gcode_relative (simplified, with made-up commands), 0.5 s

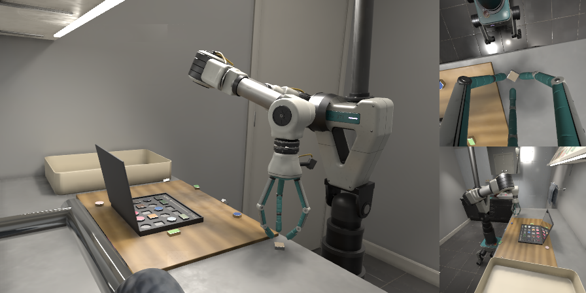R 407 77 882, 0 0 -100, 64 77 0, 34, tips 0 -23 199, 21 11 199, -20 12 199. Base. Camera 968 600 1228, -57 -80 -18, -82 57 4

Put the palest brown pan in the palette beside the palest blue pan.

G91 G1 X0.7 Y0.0 Z-10.4 A-0.2 B0.1 C-0.5 S33.9
